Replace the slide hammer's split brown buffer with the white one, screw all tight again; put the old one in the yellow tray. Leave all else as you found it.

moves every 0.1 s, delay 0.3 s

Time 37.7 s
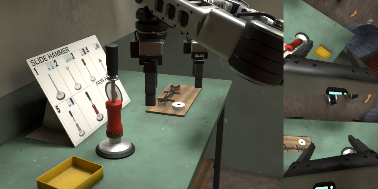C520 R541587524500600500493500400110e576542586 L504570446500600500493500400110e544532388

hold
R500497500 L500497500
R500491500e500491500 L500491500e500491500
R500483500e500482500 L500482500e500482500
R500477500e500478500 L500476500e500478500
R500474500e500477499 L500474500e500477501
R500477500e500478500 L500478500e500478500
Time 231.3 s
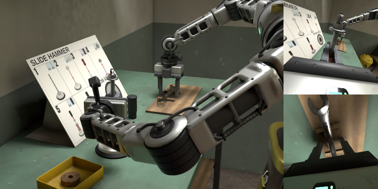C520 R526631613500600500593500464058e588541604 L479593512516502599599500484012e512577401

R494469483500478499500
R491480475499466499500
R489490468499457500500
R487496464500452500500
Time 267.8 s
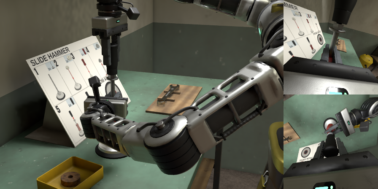C520 R477567505500600500454500411036e531520552 L479593512516502599599500484012e512577401

R499502500500549500500
R499502500500553500500
R499502500500554500500
R499502500500554500500
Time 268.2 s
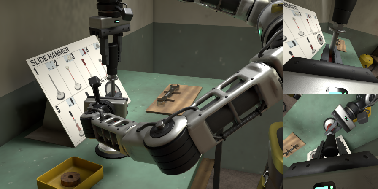C520 R478567505500600500427500432036e532519551 L479593512516502599599500484012e512577401

R499502500500554500500
R498502500500554500500e502492498
R498502500500553500500
R498502500500553500500
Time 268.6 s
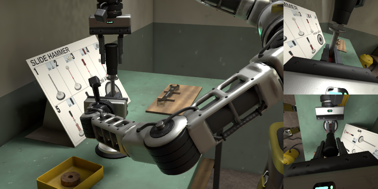C520 R478567505500600500402500518036e532516551 L479593512516502599599500484012e512577401

R498502500500554500500
R498502500500554500500
R498502500500554500500
R498502500500554500500e503492496
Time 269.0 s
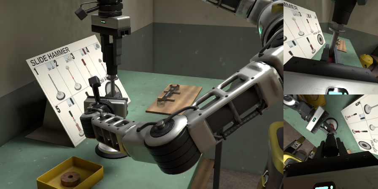C520 R478567505500600500446500584036e533513550 L479593512516502599599500484012e512577401

R498502500500554500500
R498502500500554500500
R498502500500554500500
R498502500500553500500
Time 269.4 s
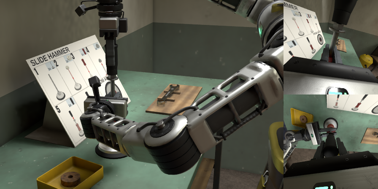C520 R478567504500600500525500597036e534510549 L479593512516502599599500484012e512577401

R498502500499553500500e504490494
R498502501499554500500
R498502501500554500500
R498502501500554500500
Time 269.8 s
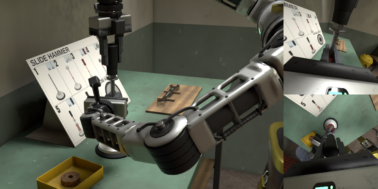C520 R478567504500600500588500548036e536506546 L479593512516502599599500484012e512577401

R498502501500554500500
R498502501500554500500
R499502501500542500500
R499502501500522500500
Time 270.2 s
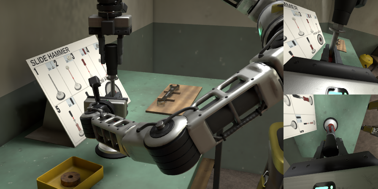C520 R478567504500600500595500469036e537502544 L479593512516502599599500484012e512577401

R499501501
hold
hold
R499501501500503500540 L500509500498500500540
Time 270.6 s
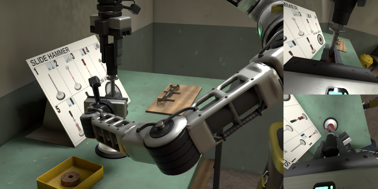C520 R477567504500600500578500437037e538501542 L479593512516502599599500484012e512577401

R499501501500503500540 L500506500498500500540
R499501501500502500540 L500502499499500500540
R499499500500501500538 L502498499500500500540
R500495499 L501495497500500500540
